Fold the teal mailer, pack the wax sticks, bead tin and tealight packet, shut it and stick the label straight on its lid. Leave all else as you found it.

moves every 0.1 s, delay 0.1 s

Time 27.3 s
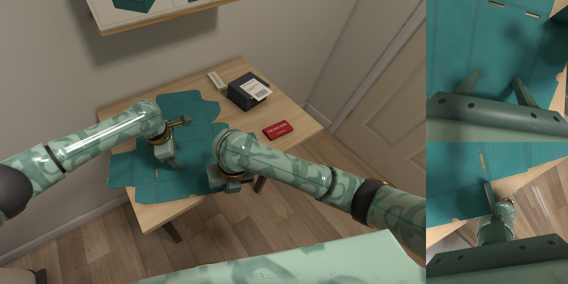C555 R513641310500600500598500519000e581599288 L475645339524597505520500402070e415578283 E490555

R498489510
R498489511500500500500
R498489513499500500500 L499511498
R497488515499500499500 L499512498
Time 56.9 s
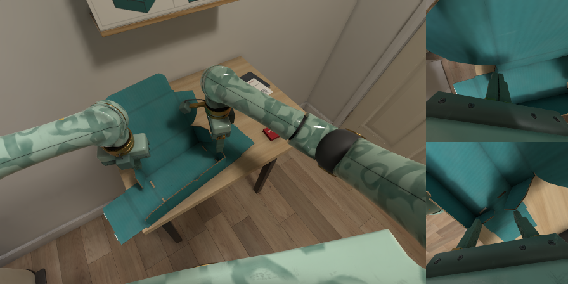C555 R505631347499600498477501597069e565585308 L449631325498600510597499524001e393566275 E490555

L503501525506501500500
L504501525506501500500
L505501524506501500500
L506501524506501499500
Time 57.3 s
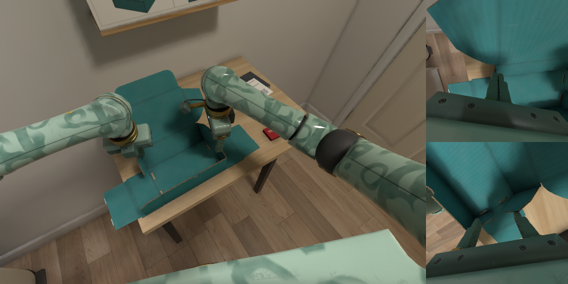C555 R505631347499600499477501597069e565585308 L449632335498598517597498524000e397567278 E490555

L507500523506501499500
L507500522506501499500
L505500514
hold
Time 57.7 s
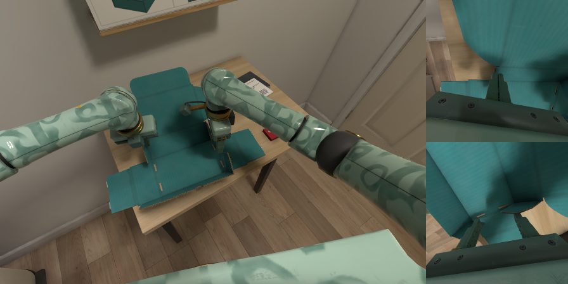C555 R505633346499600499477501597070e566585307 L451632345499597525597495523000e401568280 E490555

hold
hold
hold
hold
hold
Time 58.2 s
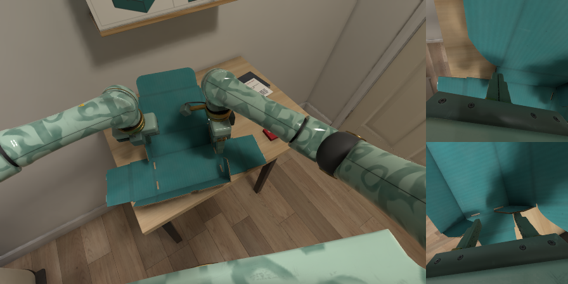C555 R505633346499600500477500597070e566585307 L452632346500597526597494522000e401568281 E490555

R500500500
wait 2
R504496500500500500460
R507491499
R506484498
R501478495499500501500
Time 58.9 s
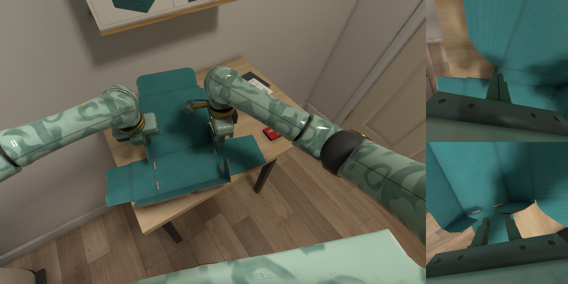C555 R507630346499600500477500597030e568585307 L452632346500597526597494522000e401568281 E490555

R488479490500504505500
R475484485500509509500
R467492482500511512500
R465500483500512513500e489516486
